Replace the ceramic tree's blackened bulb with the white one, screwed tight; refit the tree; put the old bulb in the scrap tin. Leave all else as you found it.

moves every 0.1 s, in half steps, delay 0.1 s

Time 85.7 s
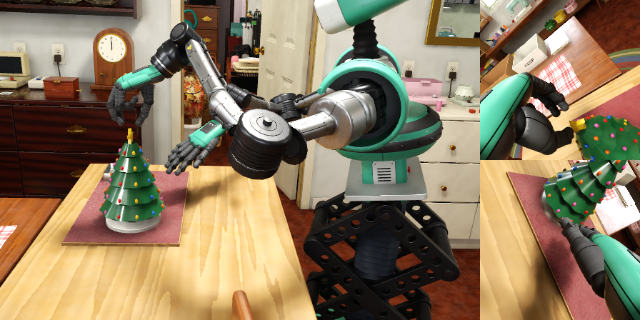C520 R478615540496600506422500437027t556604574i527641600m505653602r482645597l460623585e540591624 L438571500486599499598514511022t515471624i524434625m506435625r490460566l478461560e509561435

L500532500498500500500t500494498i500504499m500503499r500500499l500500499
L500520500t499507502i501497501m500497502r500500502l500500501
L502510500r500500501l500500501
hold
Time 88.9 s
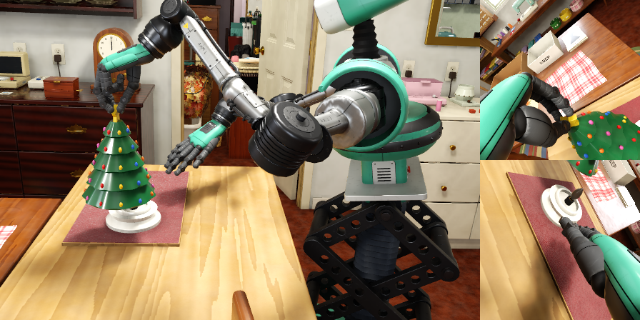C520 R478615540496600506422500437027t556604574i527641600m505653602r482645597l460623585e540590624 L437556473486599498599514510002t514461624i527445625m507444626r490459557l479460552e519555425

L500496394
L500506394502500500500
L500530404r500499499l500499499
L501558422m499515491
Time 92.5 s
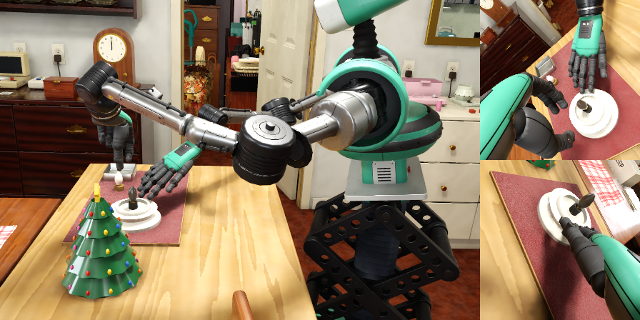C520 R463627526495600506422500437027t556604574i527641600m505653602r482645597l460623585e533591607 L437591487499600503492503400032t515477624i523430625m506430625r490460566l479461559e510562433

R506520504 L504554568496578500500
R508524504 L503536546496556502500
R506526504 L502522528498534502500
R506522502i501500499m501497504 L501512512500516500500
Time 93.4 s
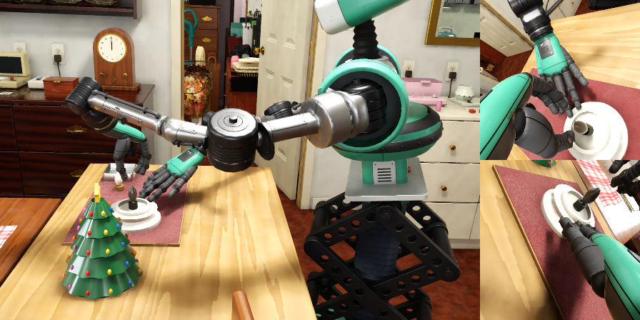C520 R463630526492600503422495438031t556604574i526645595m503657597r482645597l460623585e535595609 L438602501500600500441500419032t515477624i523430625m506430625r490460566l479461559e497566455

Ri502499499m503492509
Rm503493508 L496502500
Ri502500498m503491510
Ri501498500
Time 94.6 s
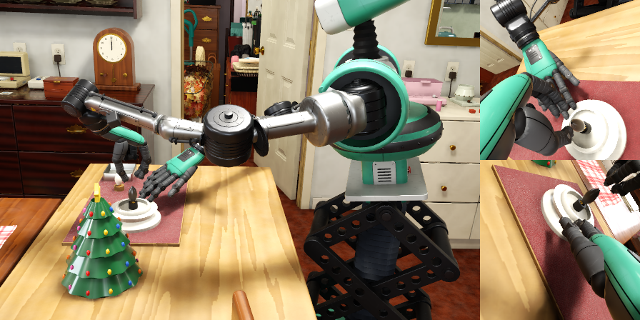C520 R463630526491600503422495438031t556604574i528644595m504656598r482645597l460623585e535595609 L438604500500600501425500434020t516469623i523434625m506434624r490460565l479461559e495565460

Rm504484516 L500534498498560500500e483456553
Ri499497504 L498536496500558500500t500502500e487464553
Ri499497504m504484516 L498538498500550500500e489482551
Rm504483516 L498530498500534500500e494494536
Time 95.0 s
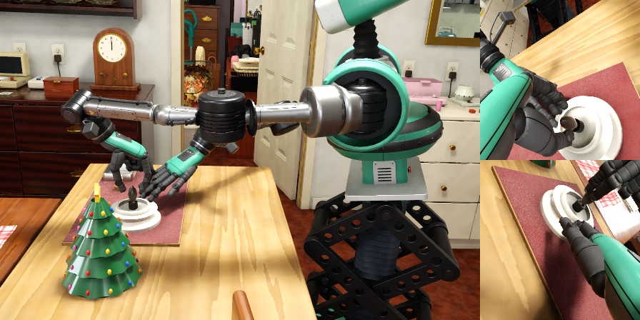C520 R463630526491600503422495438030t556604574i527644596m504655599r482645597l460623585e535594609 L438612500500600500404500471029t515475624i523431626m506431626r490460566l479461560e491558471

Ri499498503 L498516500500520500500e499496522
Rm504483516 L500506498500510500500
Rm504483516 L500502500
Ri499499501
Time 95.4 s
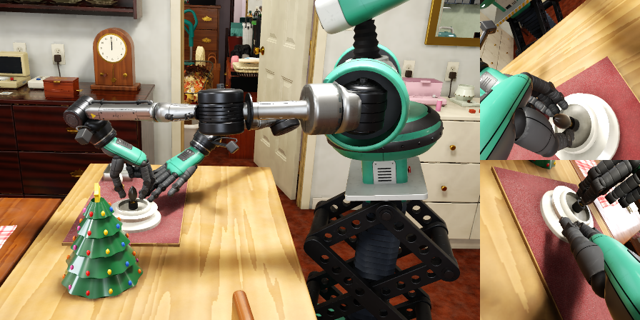C520 R463630526491600503422494438029t556604574i527643597m504654601r482645597l460623585e535594609 L438615499500600500401500485029t515475624i523431626m506431626r490460566l479461560e490557477

Rm504482516
Rm504482517
Ri499498502 Lt500499500i500503499m500502499
Lt500495500i500507499m500506499
Rm505481517 L498500500500498500500i500506500m500505500
Lt500496500i500504500m500504500
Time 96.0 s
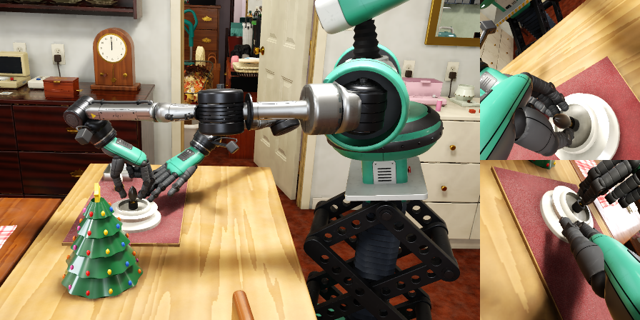C520 R463630526491600503422494438029t556604574i527643597m504654601r482645597l460623585e535594609 L438615500500600500401500485022t515472624i523436625m506435625r490460566l479461560e490558477

L500500502500498500500t500497500i500504500m500504500
Ri499499501m505481517 L500500502t500497500m501500500
Lt500498500i500501500m500501500
Rm505480517 L498500500500498500500t501485495i499506498m500507497r500500498l500500498
Lt503472489i498513495m499514494r500500497
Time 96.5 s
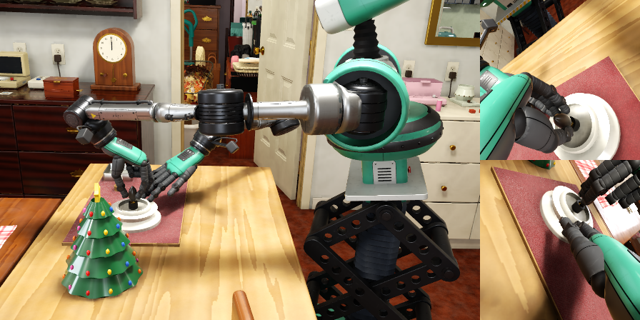C520 R463630526491600503422494438029t556604574i527643597m504654601r482645597l460623585e535594609 L438615500500600500401500483017t515470625i524439625m507436626r490460566l479461560e490557476

L500500500500490500500t503472488i498514494m499515493r500500497l501500497
Ri500500501m505480517 L500498500500480500500t502477491i498512496m499514494r500500497
L500498500500470500500i498510496r500500497l501499497
Rm505480517 L500498502500462500500t503475490i498511496m499515494r500500497
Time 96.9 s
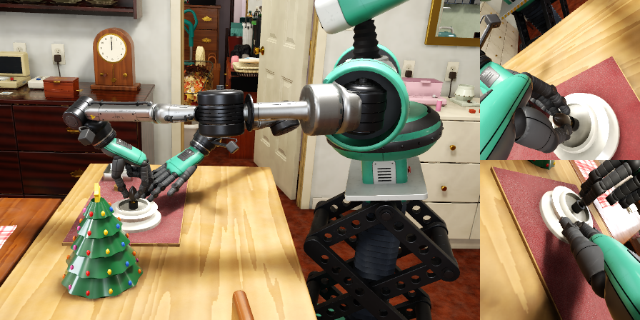C520 R463630526490600502422494438029t556604574i526643597m504654601r482645597l460623585e535594609 L438615500500600500403500476012t515467624i524442624m506437625r490460563l479461557e491558474

Ri499500500 L500498502500454500500t505473489m499516493r500500497l500500498
Ri500500499 L500498502500448500500t506472488i497511495r500500497l500500498
Ri500499500m505480517 L500500502502442500500t507474489i497510496l500500498e518496433
Ri501500499 L500500502502436500500t508476491i498509497m499515493r500499498l500499498
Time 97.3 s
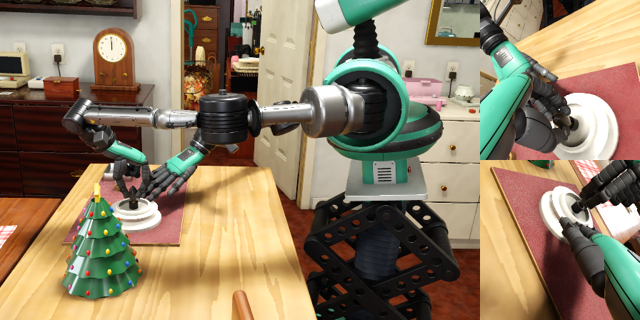C520 R463630526490600502422494438029t556604574i526643598m504653602r482645597l460623585e535594609 L438615500500600499416499446012t511467623i524443624m506437625r490460559l479460554e493558465

Rm505481517 L500498502502452500500t509477491i498508497l500499498
Lt508478492m500514494r499499499
Ri501501498 L498500502500496500500t505483494i498507497m500511495r499499499l500499499
Ri501501497 Lt502486496i498506498m500508497
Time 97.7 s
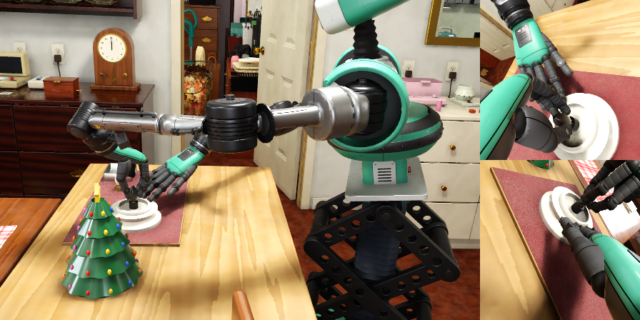C520 R463630526490600502422494438028t556604574i526642599m504653602r482645597l460623585e535595609 L438615500500600500437500423013t516467624i524441625m506438625r490459557l479459551e496558454

Ri500501497 Lr500499499
Ri500501497 L500500500500482500500t500485495m500509497r500499499
Ri500502496 L500500500500458500500i499508497m500509496
Ri501503495 L500500500500428500500
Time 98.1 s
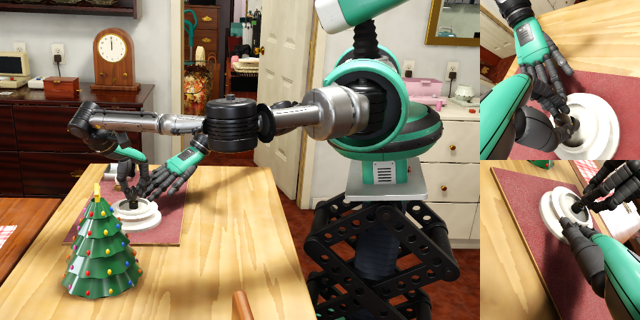C520 R463630526490600502422494438028t556604574i526642598m505653602r482645597l460623585e535595609 L438615500500600500441499419013t517468624i523440625m506438625r490458556l478458551e497558453

Ri501503494 L500500500500402500500t501484495e555488411
Ri501504493 L500500502500390500500t501480492i498509497m500511495
Ri501503493 L500500502502392500500t501476490i498511496m500513494
Ri500503496 L500500502502400500500t502474489i497512496m499514494
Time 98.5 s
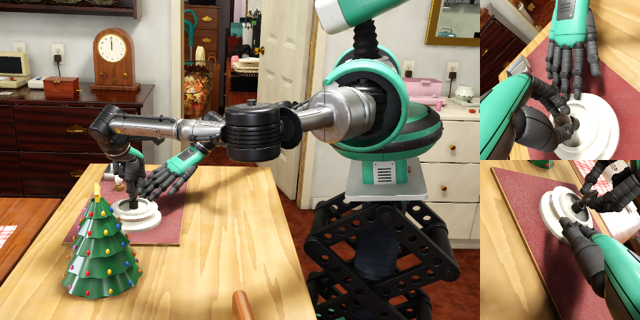C520 R463630526490599502422494438029t556604574i527644596m504653602r482645597l460623585e535595609 L438615501500600498501498400013t517468624i524441625m506438625r490457556l478458551e507556436

Ri500499501 L498500502500410500500t502473489
Ri499497504 L498500502500416500500m499514493e525484477
L498500502500418502500t501474490m500513494
L496500502500418502500t501476490i498511495
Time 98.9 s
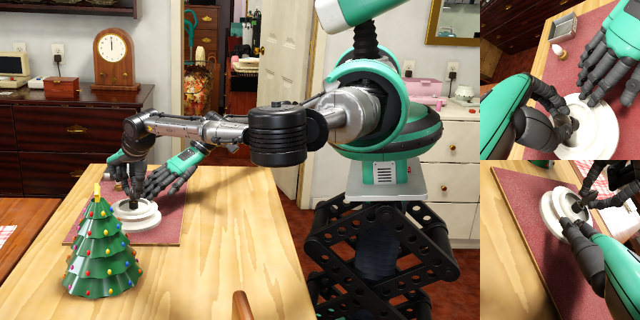C520 R463630526490599502422494438030t556604574i527645595m505654602r482645597l460623585e535595609 L438614501501600499564499423012t517467624i523441625m505439625r490457556l478458551e516553428

L496500502500418500500t501478491i499510496m501512494
L496502502498412500500t501479492i499509497m501511495
L496502502498402500500t500479492
L494500500498392500500i498508497
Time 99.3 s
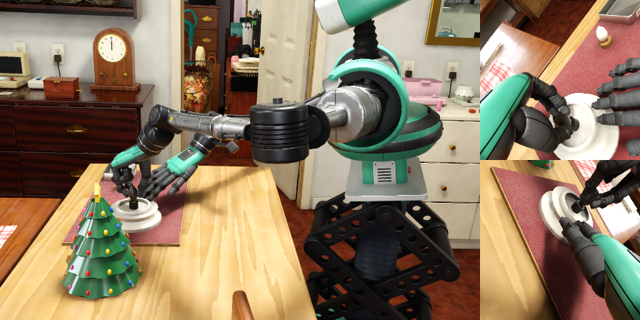C520 R463630526490599503422494438029t556604574i527643596m504653602r482645597l460623585e535595609 L438614501500600500596500473012t516467624i524442625m506438625r490457556l478458551e515552428

L494500500498386500500t501480493
L494500498498382500500e435494582
L494500498498380498500t501480493m500511495
L494500498496380498500i499507498
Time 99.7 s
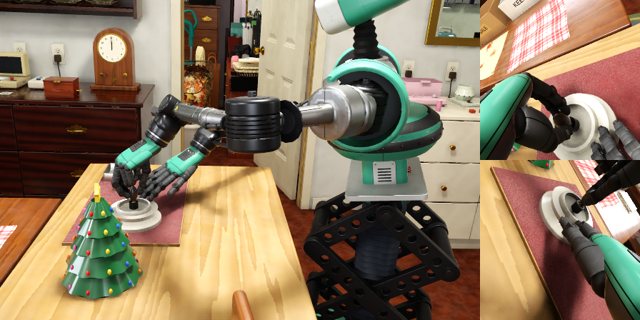C520 R463630526490599503422494438029t556604574i527643596m505653602r482645597l460623585e535595609 L437614502499600501586500551013t515468624i524442625m506438625r490457556l478458551e504552441

L496500496496380498500e452512595
L498502496498382498500e460490596
Rm504481517 L498502496498382496500e468470598
L500500498498392496500e479466589
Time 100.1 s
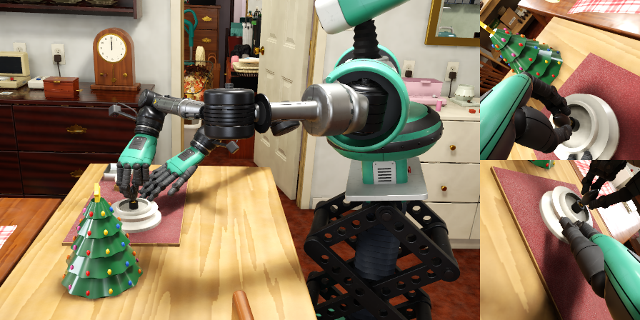C520 R463630526490599502422494438029t556604574i527643596m505654602r482645597l460623585e535595609 L437614501499600501516499599013t514468624i524443625m507438625r490457556l478458551e494553460

L500500498498412498500e488476569
Rm504480517 L500500498500442498500
L500500498500474498500
L500500500t503483494i498505498m499510496r500499500
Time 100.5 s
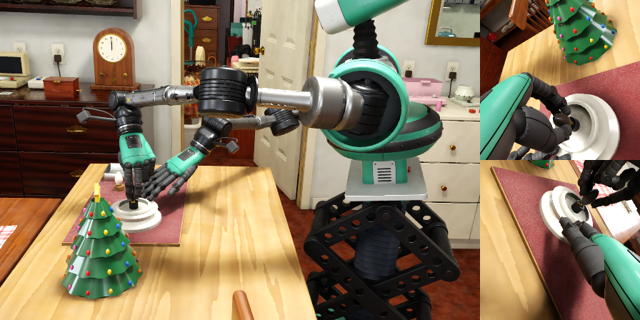C520 R463630526490599502422494438029t556604574i526643596m505654602r482645597l460623585e535595609 L437614501500600500455500589013t514468624i524442625m507437625r490457556l478458551e491548474

Lt503487496i498503499m499508497
Rm503481516 L498500500500500500500
L500500500t501492498i500502499m500505498
L502500500t499499500i501501500m500501500
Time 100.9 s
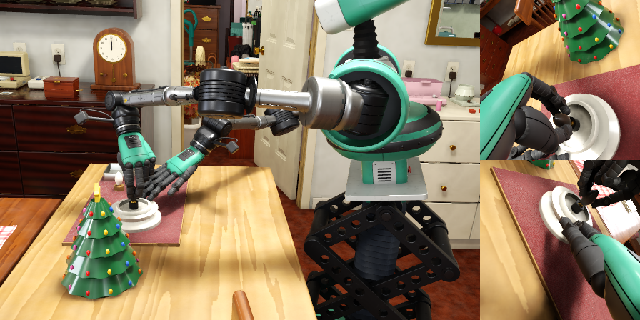C520 R463630526490599502422494438029t556604574i526643596m505653602r482645597l460623585e535595609 L437614501500600500452500588014t515468624i523441625m506437625r490457556l478458551e491548475

L502500500t499501500i501500500m500499500
L502500500t499501500i500499500m500498500
L502500500500508500500t499501500i499498500m500498500
L500500502500524500500t499502500i499497500m500497500
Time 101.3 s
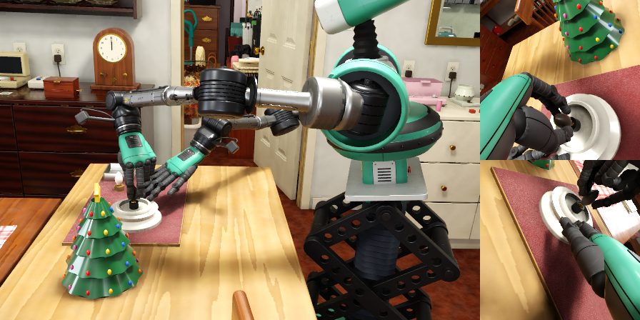C520 R463630526490599502422494438029t556604574i526643596m504653602r482645597l460623585e535595609 L438614501500600500452500588017t515470624i525440625m506436626r490457556l478458551e491548474

L498500500500542500500t500505500i500491500m500495500r500502503l500501501e505480482
L498500500502560498500i500491500m500497500r500501503l501502505
L500500500502580498500i500494500r500502506l500501504
L500502500500600500500i500499500r500501504l501502504e520472437
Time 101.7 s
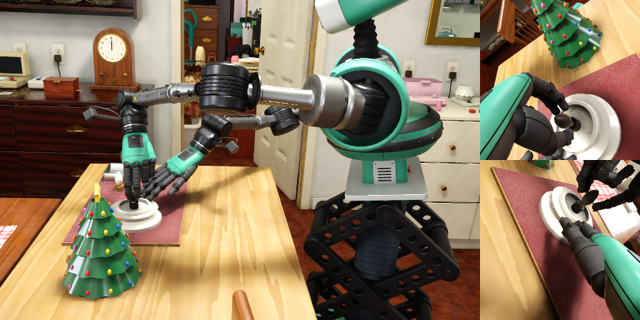C520 R463630526490599502422494438029t556604574i526643596m504653602r482645597l460623585e536594609 L437614501500600500479500598028t514475625i524432625m506431626r490458558l478459553e492545470

L500502500500614500500l501502503
L500500502502618500500r500500502l501501503e537476414
Rm504481517 L500500502502620500500r500500502
L502502502502620500500r500500502
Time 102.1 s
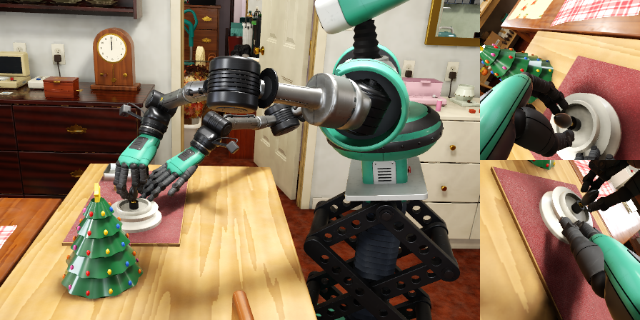C520 R463630526490599502422494438029t556604574i526643596m504653602r482645597l460623585e535595609 L437614501500600500555500583030t515476625i524431625m506431626r490459563l479462557e498539455

L502502500502618500500r500500502l500500501
Rm504481517 L500500498502618500500l500500501
L498500498502612500500
L498500498504600500500
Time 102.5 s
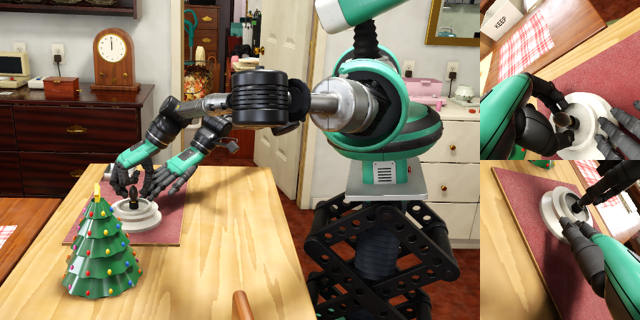C520 R463630526490599502422494438029t556604574i526643596m504653602r482645597l460623585e536595609 L438614501501600499599500510030t515476625i524431625m506431626r490459565l479461559e509543435

L496500498504590500500
L496502498504582500500
L496500498504576500500
L494500496502574500500
